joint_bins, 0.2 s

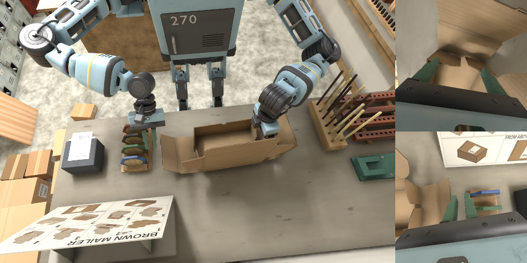R joints 99 45 -105 117 -135 72 -107, 503 -200 135, 57 -4 -82, 13 -98 14, 16. L joints 66 35 -59 98 62 -101 151, 470 194 86, 2 0 -100, 99 14 2, 94. Torso joints 504. Base. Camera 838 -39 840, -47 0 -89, 8 100 -4

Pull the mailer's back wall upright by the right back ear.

118 127 124 129 114 131 142 37 128 128 128 129 129 127 128 207 128 128 128 128
